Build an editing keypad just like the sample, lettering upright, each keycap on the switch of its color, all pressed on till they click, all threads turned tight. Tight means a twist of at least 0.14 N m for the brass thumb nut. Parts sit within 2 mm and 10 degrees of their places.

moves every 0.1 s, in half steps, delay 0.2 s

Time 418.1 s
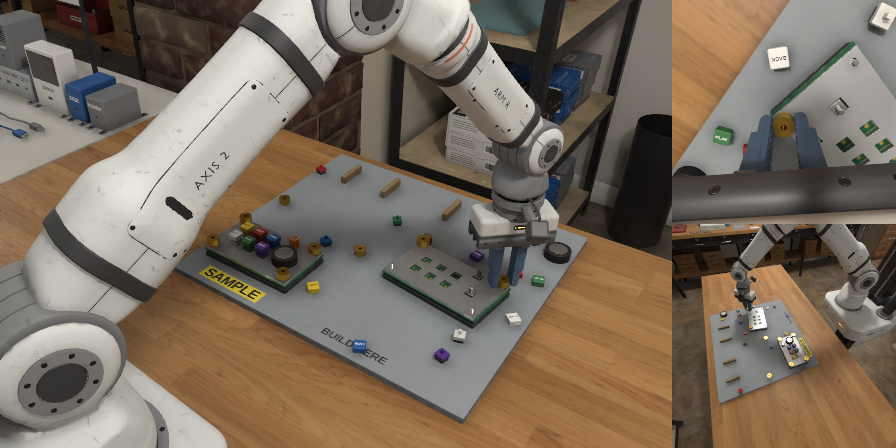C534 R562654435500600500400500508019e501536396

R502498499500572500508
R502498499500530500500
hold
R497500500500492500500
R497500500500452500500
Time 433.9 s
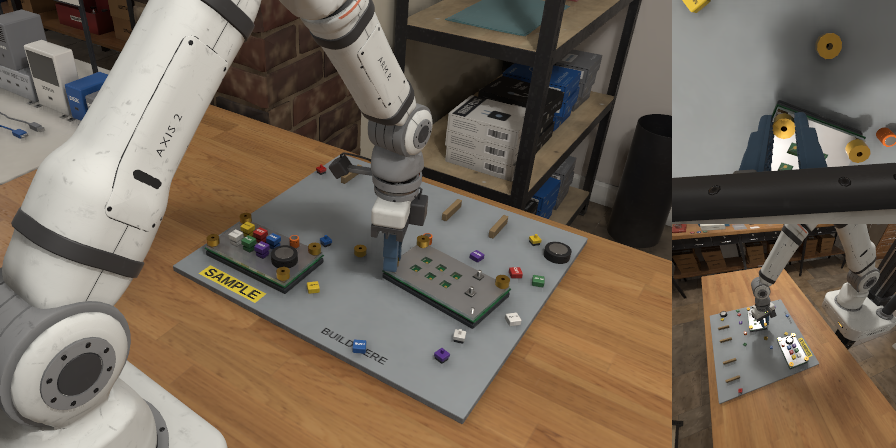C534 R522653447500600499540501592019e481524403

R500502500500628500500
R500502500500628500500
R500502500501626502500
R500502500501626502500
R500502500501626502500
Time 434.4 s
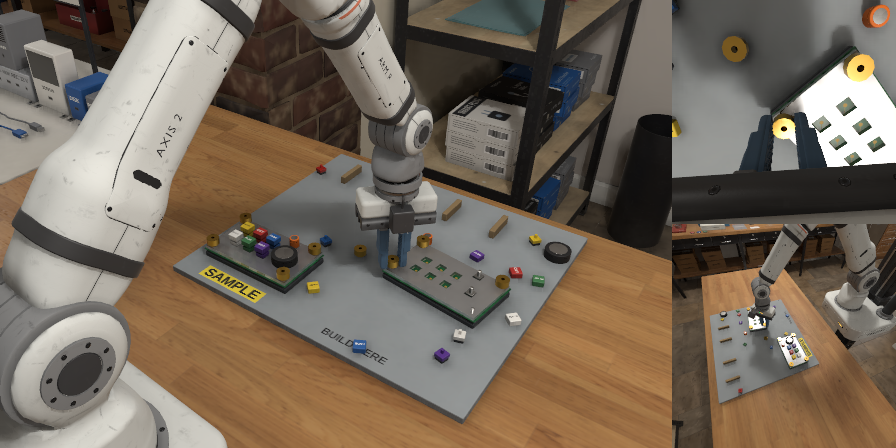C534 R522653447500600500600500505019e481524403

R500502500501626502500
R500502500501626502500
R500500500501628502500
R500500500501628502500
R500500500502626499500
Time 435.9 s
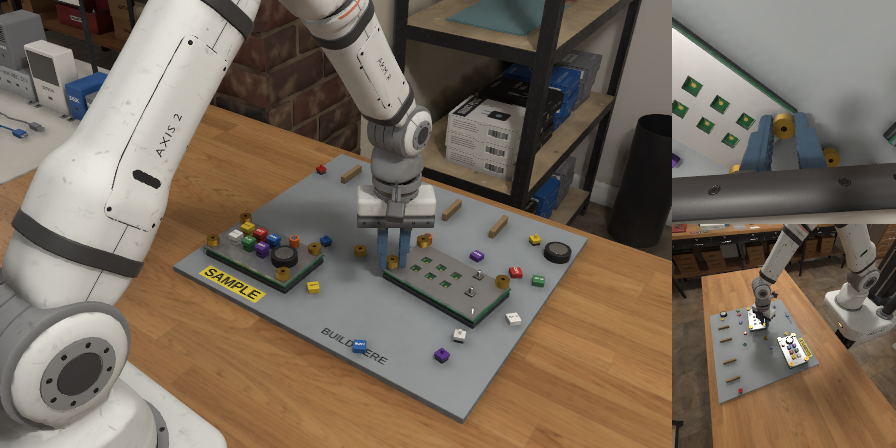C534 R522654447501600500401501513019e481524402

hold
R500500500500492500500
R500500500500454500500
R500500500500410500500
R500500500500386500500
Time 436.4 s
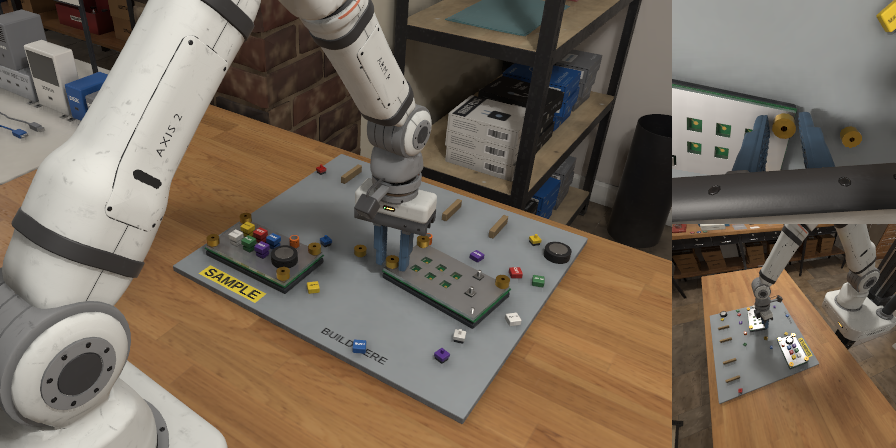C534 R522654447501600500410501544027e481524403

R500500500500380500500
R500500500500380500500
R499500498500380500500
R499498498499380498500
R500498500499380498500
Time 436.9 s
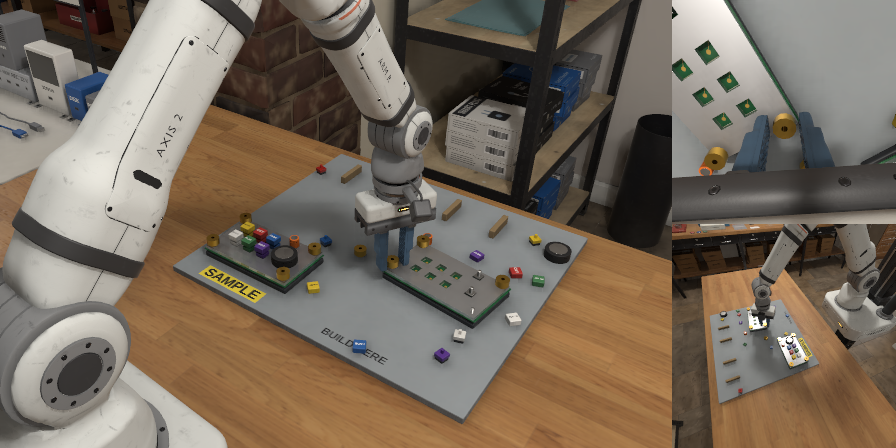C534 R522654447500600500411500454027e481524402

R500500500500382500500
R500500500500382500500
R500500500500380500500
R498498501500380500500
R499500498500380500500
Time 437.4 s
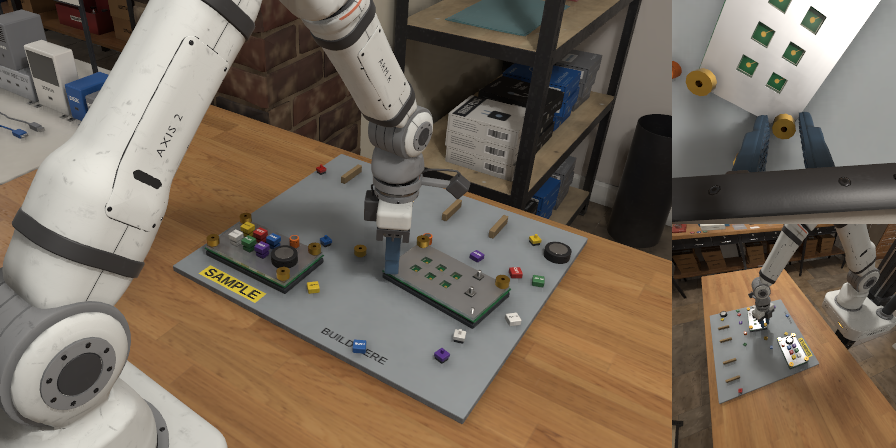C534 R522654447500600501496501400027e481524402

R500500497499380498500
R500500500499380498500
R498500501499382498500
R500500500500382500500
R502500499500380500500
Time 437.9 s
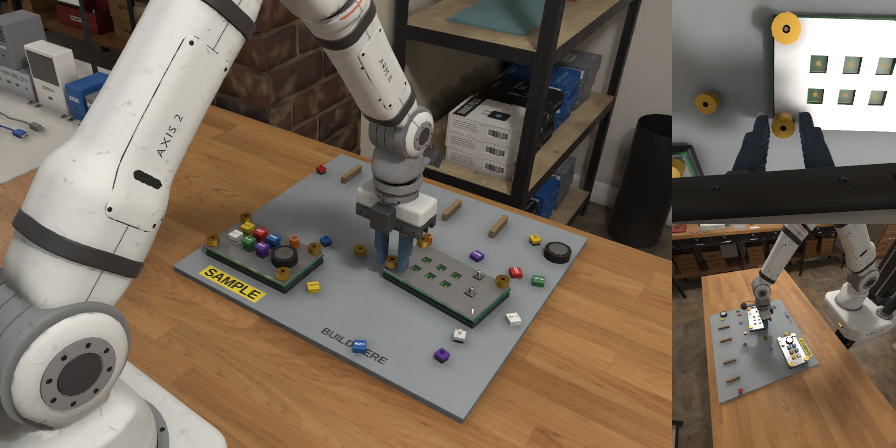C534 R522654447499600500590501457027e481524402

R500498500500380500500
R500500500499380498500
R500498500499382498500
R500500500500382500500
R500500500500380500500
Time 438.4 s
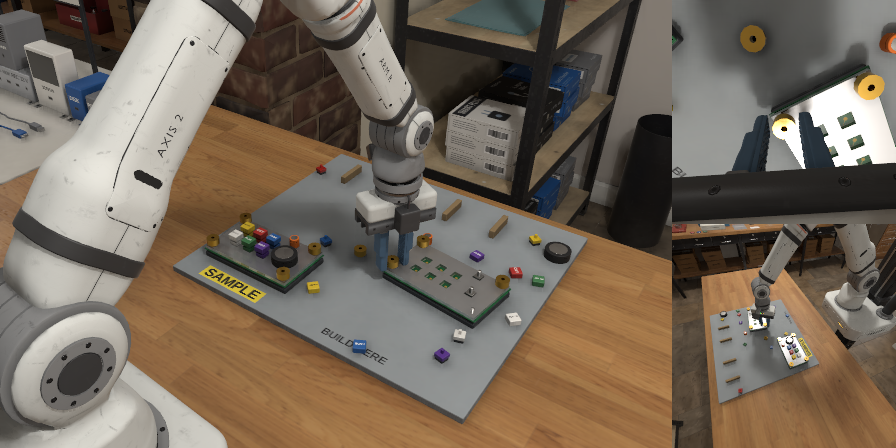C534 R522654447499600500587501548027e481524403

R500500500500380500500
R500498500500380500500
R500498500500388500483
R500500500500428500500
R500500500500472500500
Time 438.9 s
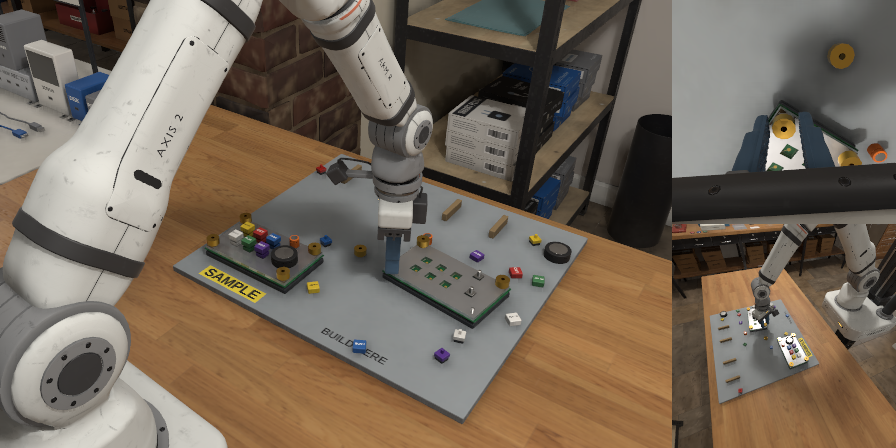C534 R522654447500600499501501600027e481524403

hold
R500500500502500499500
hold
hold
hold
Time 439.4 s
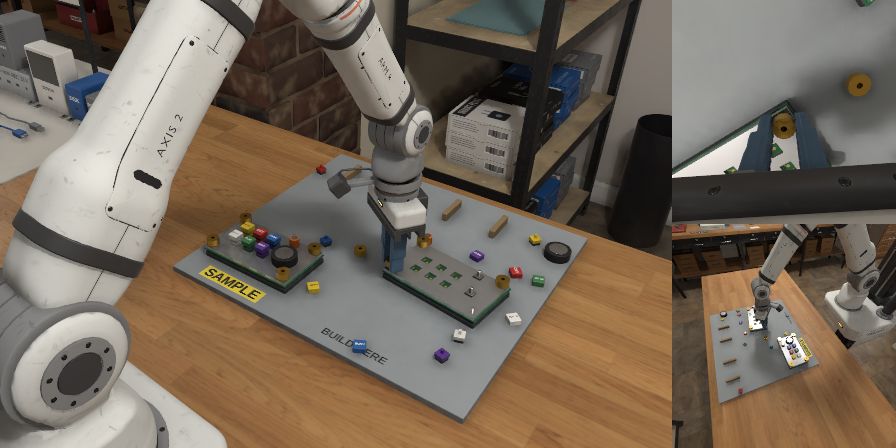C534 R522654447500600499469501595020e481524403

R500500500500546500500
R500500500500594500500
R500500500500618500500
R500500500500620500500
R500500500500620500500
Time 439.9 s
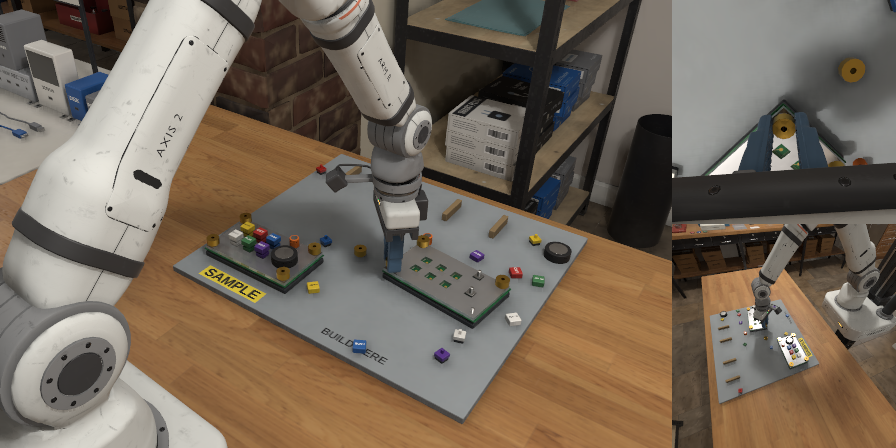C534 R522654447500600499500501600020e481524403

R500500500501620502500
R500500500501618502500
R500500500501618502500
R500500500500620500500
R500500500500620500500
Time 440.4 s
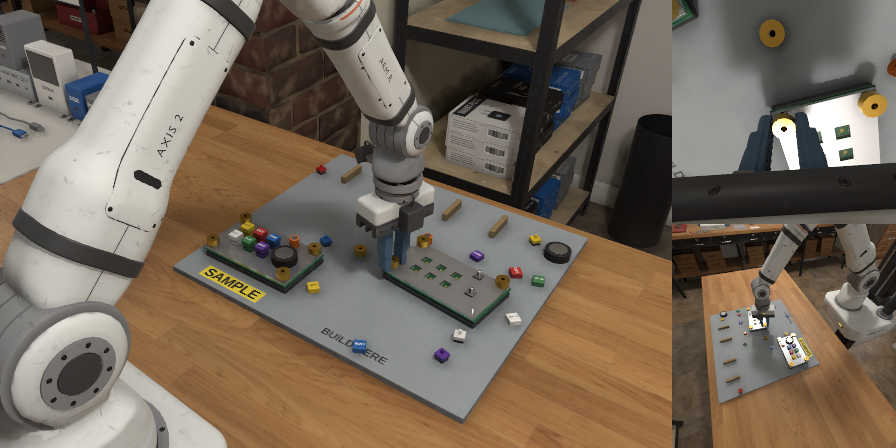C534 R522654447499600500587501549020e481524403

R500500500500620500500
R500498500501620502500
R500498500501620502500
R500498500501618502500
R500498500500618500500
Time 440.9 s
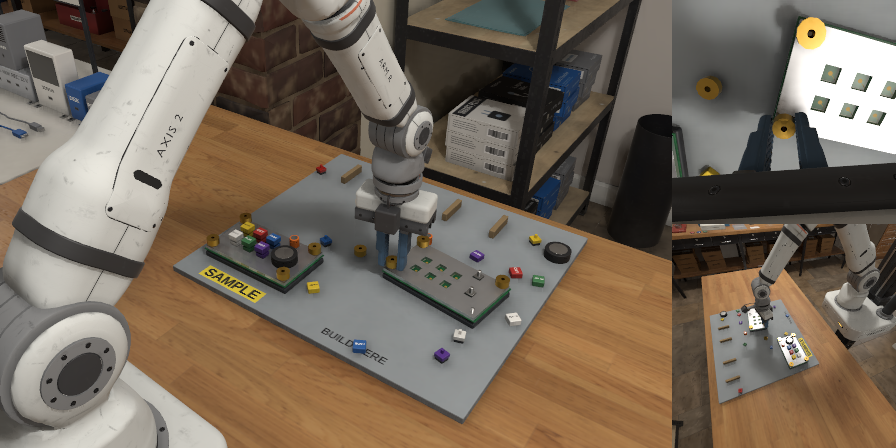C534 R522654447500600500586500448020e481524402

R500498500500620500500
R500498500500620500500
R500498500503620500500
R500498500503620500500
R500498500500620500500
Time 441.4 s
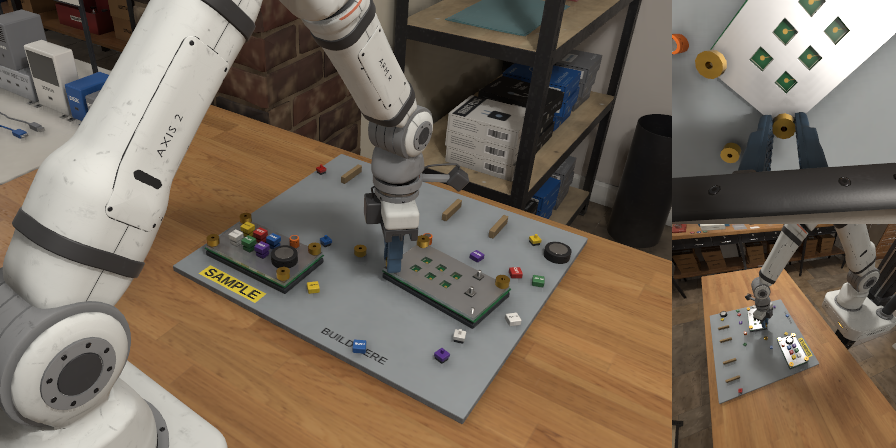C534 R522654447500600500487500401020e481524402

R500498500500618500500
R500498500500618500500
R500498500502620499500
R500498500502620499500
R500498500500620500500
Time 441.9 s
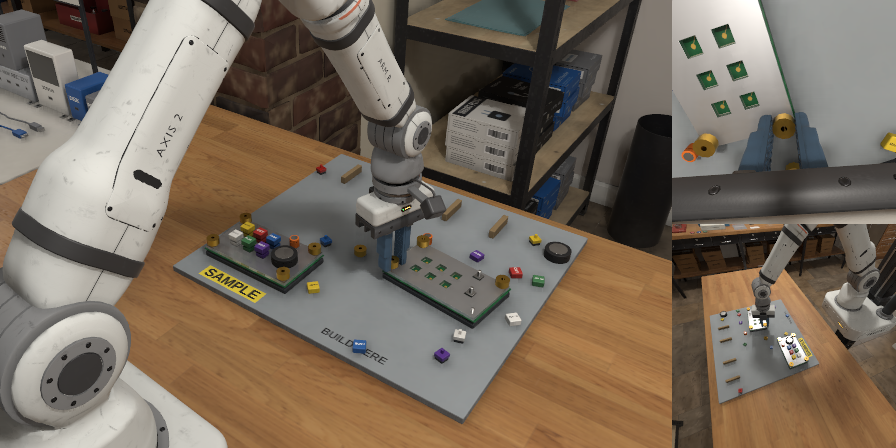C534 R522654447500600500412500453019e481524402

R500498500500612500510
R500498500500572500507
R500498500502530499500
hold
R499500498500492500500
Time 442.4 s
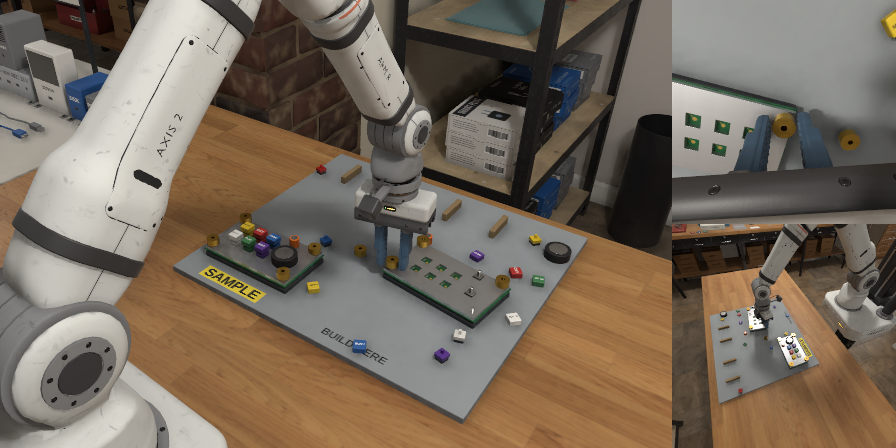C534 R522654447501600499410501543029e481524403

R499500498500452500500
R500500500500410500500
R500500500500386500500
R500500500500380500500
R499500498499380498500
